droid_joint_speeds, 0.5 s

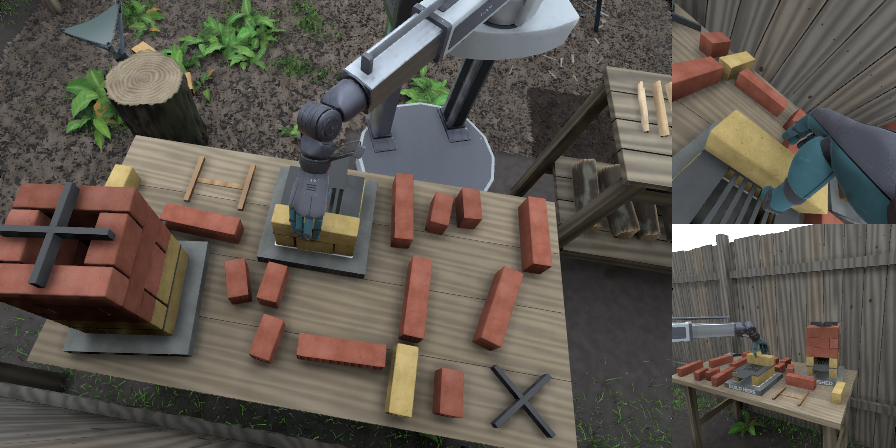R joints 55 87 203 24 -58 -42, 544 -584 176, -1 1 -100, 94 -35 -2, 73, tips 14 3 122, 21 91 122, 4 92 123, -12 92 119, -28 91 103. Torso joints 619. Base. Camera 948 -651 990, -42 12 -90, 19 98 4

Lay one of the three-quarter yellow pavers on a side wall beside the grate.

[-0.25, 0.11, -0.076, -0.47, 0.11, 0.89, 0.33, 0.000, 0.009, 0.001, 0.000, -0.006, 0.001, 0.000, -0.005, 0.000, 0.000, 0.000, 0.000, 0.000, 0.000, 0.000, 0.000, 0.000, 0.000, 0.000]
